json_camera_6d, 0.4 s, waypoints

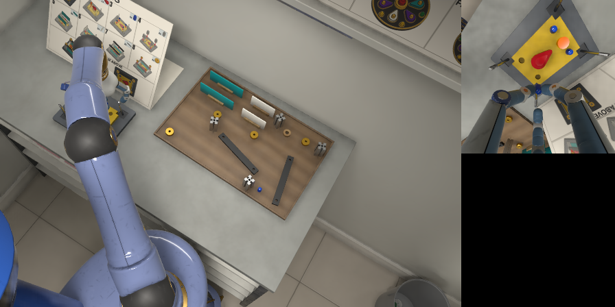R -362 -152 1279, -7 39 92, 23 -89 40, 31, tips 0 -13 147, 13 7 147, -37 21 147. Base. Camera 2079, 7 -40 -91
{"arm": {"position": [-0.362, -0.152, 1.279], "rotation": [-0.970, -0.243, 0.027, 0.233, -0.886, 0.401], "gripper": 0.031, "thumb": [0.000, -0.013, 0.147], "index": [0.013, 0.007, 0.147], "middle": [-0.037, 0.021, 0.147]}, "base": [0.000, 0.000, 0.000]}

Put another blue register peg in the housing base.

{"arm": {"position": [-0.365, -0.135, 1.317], "rotation": [-0.970, -0.244, 0.023, 0.233, -0.888, 0.397], "gripper": 0.016, "thumb": [0.000, -0.010, 0.146], "index": [0.010, 0.003, 0.145], "middle": [-0.038, 0.021, 0.147]}, "base": [0.000, 0.000, 0.000]}
